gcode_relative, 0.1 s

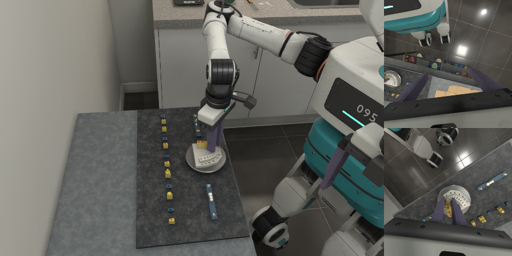R 364 -255 923, -1 0 -100, 90 43 -1, 20. L 322 137 1094, 0 0 -100, 0 100 0, 128. Camera 746 226 1584, -38 -61 -70, -86 51 3

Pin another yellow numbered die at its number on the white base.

T1 G91 G1 X1.3 Y-0.1 Z7.3 A0.0 B0.0 C-0.5 S23.2
